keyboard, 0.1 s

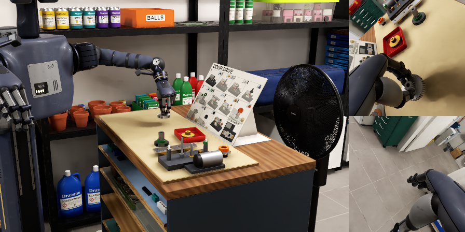R -374 284 910, 0 100 0, 82 0 -58, 96, tips 15 -12 123, 21 106 124, 4 106 125, -13 107 122, -28 104 102. L -48 518 1789, 0 100 1, -42 -1 91, 10, tips 16 -35 124, 24 -60 125, 6 -61 125, -10 -41 57, -22 -40 52. Base. Camera 590, 0 29 96, 100 0 0

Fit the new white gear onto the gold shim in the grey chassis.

L> d7 r4 s28 x10 ring -1 -1 0 little 0 -1 -1
